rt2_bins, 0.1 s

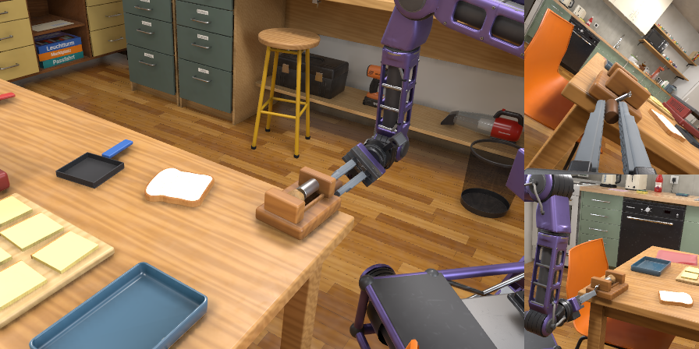R 377 -198 766, 76 65 0, 55 -64 54, 17. Camera 690 556 1258, -19 -84 -51, -98 19 5

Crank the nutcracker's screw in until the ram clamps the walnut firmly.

0 128 129 129 137 135 128 156
